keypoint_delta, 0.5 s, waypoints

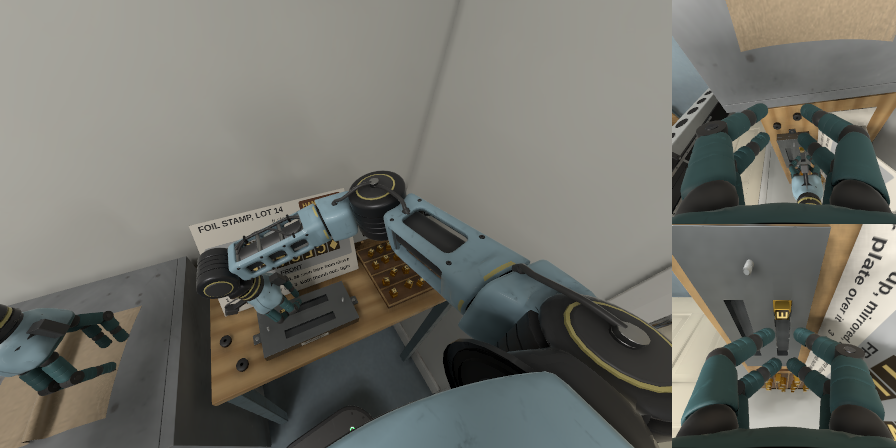R -112 536 259, 43 89 18, -40 0 92, 18, tips 19 -17 131, 19 18 131, -19 11 128, -19 -10 128. L -405 440 116, 29 96 6, -22 0 98, 33, tips 19 25 131, 19 -24 131, -19 -24 131, -19 24 131. Base. Head -28 45. Camera 1458, 0 71 71, 100 0 0

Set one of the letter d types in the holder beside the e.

R682488609503500509491500513t500499500i500501500m500507502r500493502 L501500500501499496499499505t500499500i500500500m500500500r500500500 B500500500
